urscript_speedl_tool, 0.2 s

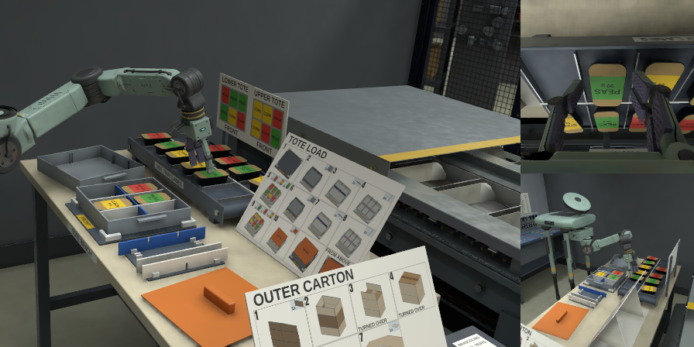R -110 602 1706, 22 96 14, -53 0 84, 68. Base. Camera 1549, 3 34 94, 100 -9 0

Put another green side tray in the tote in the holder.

speedl(in_tool([0.018, 0.000, 0.065, 0.00, 0.00, 0.00]), a=5)
rq_move(111)
set_base([0.000, 0.000, 0.00])
